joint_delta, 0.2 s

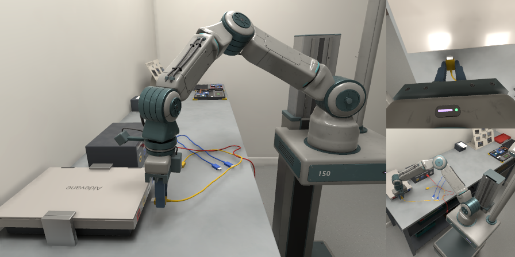R joints -86 -57 -126 87 -53 61 65, 336 -523 53, 0 -5 -100, -100 5 -1, 20. Torso joints 532. Base. Camera 841 -433 398, -94 -2 -33, -1 100 -3

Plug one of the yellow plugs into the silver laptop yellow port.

R500501500500500500500480 B500500500
